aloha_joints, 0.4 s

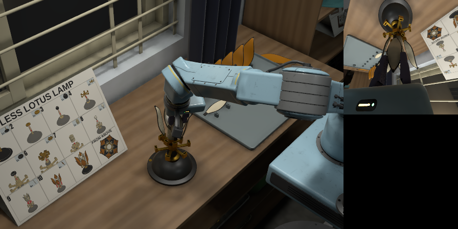R joints -92 56 -71 107 36 61 17, 434 338 250, 23 -11 -97, 53 85 3, 28. Torso joints 531. Base. Camera -202 1042 1139, 50 -55 -67, -73 -69 2
[-1.599, 0.977, -1.246, 1.875, 0.633, 1.059, 0.290, 0.38, 0.531, 0.000, 0.000, 0.000]

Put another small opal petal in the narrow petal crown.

[-1.601, 0.984, -1.245, 1.875, 0.638, 1.054, 0.293, 0.00, 0.531, 0.000, 0.000, 0.000]
